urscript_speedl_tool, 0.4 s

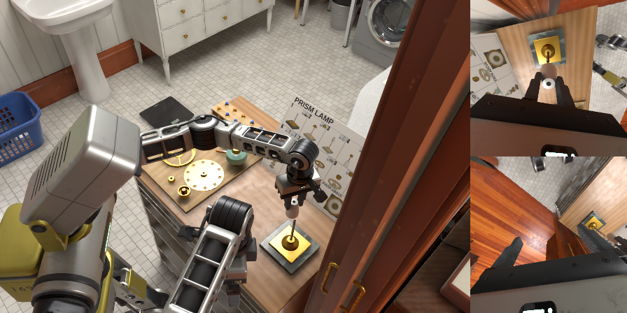R -8 752 344, 0 100 0, -5 0 100, 110. L 162 913 624, 0 100 0, -95 0 -32, 29. Base. Camera 1151, 0 75 66, 100 0 0

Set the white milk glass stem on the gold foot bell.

speedl(in_tool([0.000, 0.000, 0.000, 0.00, 0.00, 0.00]), a=5) # right
rq_move(0) # right
speedl(in_tool([0.032, -0.012, 0.018, 0.00, 0.00, 0.00]), a=5) # left
rq_move(211) # left
set_base([0.000, 0.000, 0.000])
